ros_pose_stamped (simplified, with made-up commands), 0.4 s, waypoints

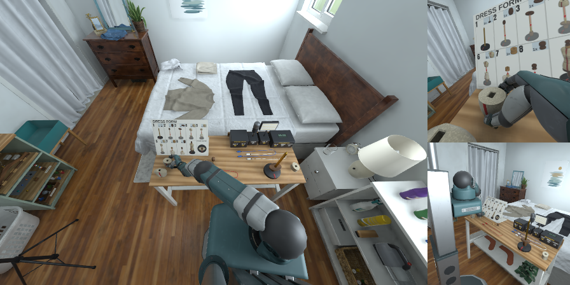R 482 588 36, -6 82 -57, 100 7 0, 53, tips 15 12 125, 21 80 126, 4 81 126. Base. Head 7 55. Camera 12 182 1019, 58 7 -81, 12 -99 0
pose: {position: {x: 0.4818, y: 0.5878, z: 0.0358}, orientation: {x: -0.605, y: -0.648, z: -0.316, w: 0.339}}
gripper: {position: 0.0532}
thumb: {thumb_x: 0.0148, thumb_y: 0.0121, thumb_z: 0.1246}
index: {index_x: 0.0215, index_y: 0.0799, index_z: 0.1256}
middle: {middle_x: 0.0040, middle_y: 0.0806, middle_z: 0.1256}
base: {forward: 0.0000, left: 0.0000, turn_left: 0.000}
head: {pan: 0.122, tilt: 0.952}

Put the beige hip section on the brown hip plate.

pose: {position: {x: 0.4630, y: 0.5343, z: 0.0809}, orientation: {x: -0.615, y: -0.638, z: -0.322, w: 0.333}}
gripper: {position: 0.0387}
thumb: {thumb_x: 0.0152, thumb_y: 0.0184, thumb_z: 0.1243}
index: {index_x: 0.0213, index_y: 0.0754, index_z: 0.1253}
middle: {middle_x: 0.0040, middle_y: 0.0783, middle_z: 0.1253}
base: {forward: -0.0001, left: 0.0000, turn_left: 0.000}
